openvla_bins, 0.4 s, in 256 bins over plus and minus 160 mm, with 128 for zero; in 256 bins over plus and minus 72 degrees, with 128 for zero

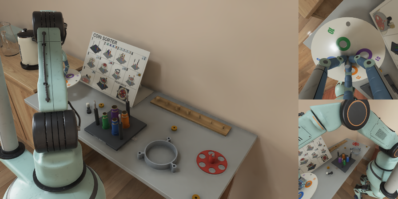R -463 -127 1373, -2 81 59, 96 17 -21, 8, tips 0 -13 147, 8 5 146, -12 7 147. Base. Camera 847, 1 -80 -59

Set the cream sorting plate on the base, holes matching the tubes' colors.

187 133 69 128 105 111 0 128 128 128 128 128 128 128 128 128 128 128 128
